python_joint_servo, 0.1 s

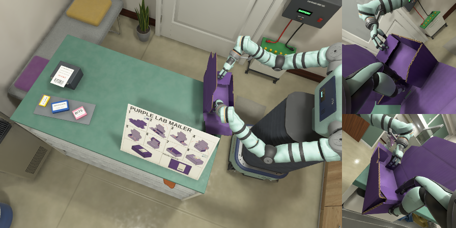R joints 41 15 2 88 87 -105 -9, 560 -130 941, 10 20 -97, 45 86 23, 39, tips 10 17 106, 18 63 107, 4 73 106. L joints 49 17 -13 79 85 -102 -21, 569 84 917, 17 2 -99, -18 98 -1, 0, tips 11 -34 103, 17 -44 105, 4 -44 105. Torso joints 266. Base. Camera 770 665 2101, 2 -38 -92, -97 -23 8
right.servo_j([0.721, 0.263, 0.042, 1.534, 1.520, -1.833, -0.158])
right.gripper.move(0.039)
right.move_thumb(0.010, 0.017, 0.106)
right.move_index(0.018, 0.063, 0.107)
right.move_middle(0.004, 0.073, 0.106)
left.servo_j([0.855, 0.302, -0.233, 1.385, 1.485, -1.776, -0.365])
left.gripper.move(0.000)
left.move_thumb(0.011, -0.034, 0.103)
left.move_index(0.017, -0.044, 0.105)
left.move_middle(0.004, -0.044, 0.105)
torso.move(0.266)
base.move(0.000, 0.000, 0.000)

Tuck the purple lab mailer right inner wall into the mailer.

right.servo_j([0.727, 0.255, 0.039, 1.524, 1.513, -1.823, -0.172])
right.gripper.move(0.022)
right.move_thumb(0.016, 0.041, 0.099)
right.move_index(0.017, 0.047, 0.103)
right.move_middle(0.004, 0.055, 0.104)
left.servo_j([0.852, 0.299, -0.235, 1.375, 1.481, -1.772, -0.379])
left.move_thumb(0.021, -0.067, 0.083)
left.move_index(0.016, -0.018, 0.090)
left.move_middle(0.004, -0.040, 0.104)
